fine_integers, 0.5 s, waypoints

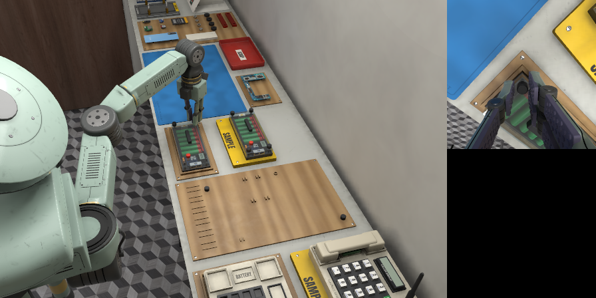R 626 515 876, 0 -1 -100, 61 -79 0, 19. Base. Camera 286 -618 1783, 28 69 -67, 93 -37 0
62645,51541,87600,29688,10117,-18,1879,0,0,0

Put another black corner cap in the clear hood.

63262,50196,90210,29669,10186,-16,2122,-6,17,0
